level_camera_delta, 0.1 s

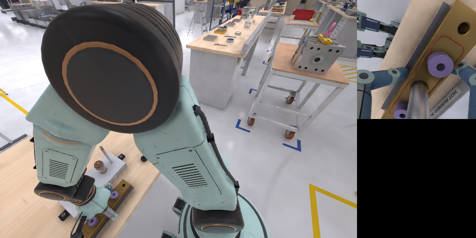R -254 577 122, 7 100 -4, -87 8 50, 72, tips 0 -22 141, 41 36 147, -41 36 147. Base. Head -66 45. Camera 1467, 0 70 71, 100 0 0

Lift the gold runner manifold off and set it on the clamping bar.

R494490504500500500541t500459505i516499500m484499500 B500500500
